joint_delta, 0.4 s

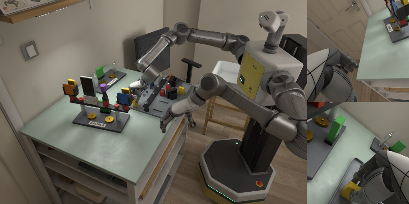R joints 100 32 -104 65 -104 68 -88, 769 -91 56, 0 0 -100, 85 -53 0, 10, tips 16 37 134, 26 63 136, 6 63 135, -11 44 67. L joints 66 86 -48 127 72 -76 60, 604 340 232, 0 0 -100, -100 0 0, 104, tips 9 10 133, 25 -112 135, 6 -113 135, -11 -113 131. Torso joints 626. Base. Camera 785 998 872, -9 -79 -61, -99 12 0

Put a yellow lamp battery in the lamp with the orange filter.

R520512510504515517483490t503523491i498489496m500489495r500501495 B500500500
